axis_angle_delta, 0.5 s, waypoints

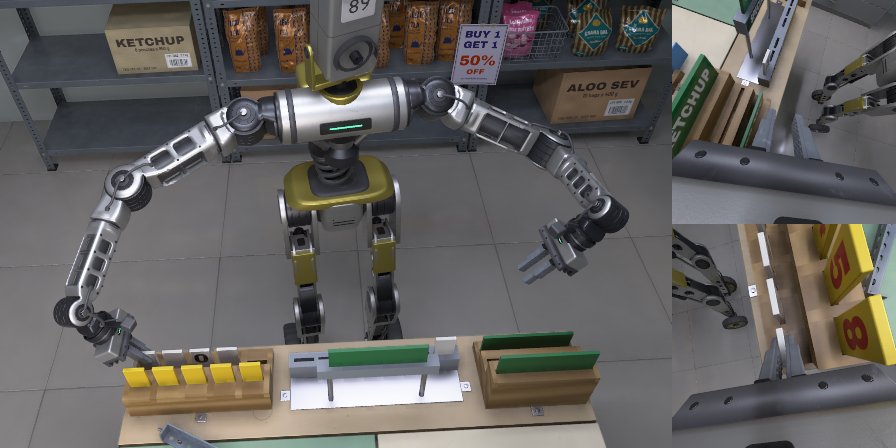R 415 -513 74, 6 50 -87, 99 -12 0, 7. L 452 334 229, -1 -64 -77, -100 2 0, 24. Base. Camera 1230 -187 1322, -67 9 -74, 16 99 -2

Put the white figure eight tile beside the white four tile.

right position: 0.0 0.0 3.4; gripper: 0.0
base: 0.0 0.0 0.0
